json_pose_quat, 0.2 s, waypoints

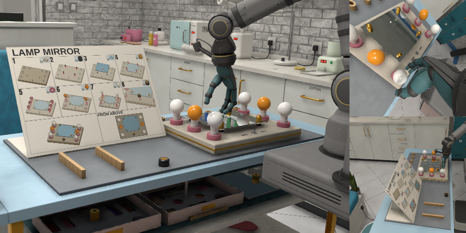R 362 189 977, 3 45 -89, -3 -89 -46, 56, tips 11 6 104, 20 74 105, 5 74 105. Base. Camera -549 951 1234, 80 -55 -24, -56 -83 4
{"arm": {"position": [0.362, 0.189, 0.977], "rotation": [0.234, -0.972, 0.017, -0.009], "gripper": 0.056, "thumb": [0.011, 0.006, 0.104], "index": [0.020, 0.074, 0.105], "middle": [0.005, 0.074, 0.105]}, "base": [0.000, 0.000, 0.000]}

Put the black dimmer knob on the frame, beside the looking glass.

{"arm": {"position": [0.357, 0.213, 1.005], "rotation": [0.200, -0.968, -0.148, 0.027], "gripper": 0.058, "thumb": [0.012, 0.004, 0.104], "index": [0.020, 0.075, 0.105], "middle": [0.005, 0.076, 0.105]}}
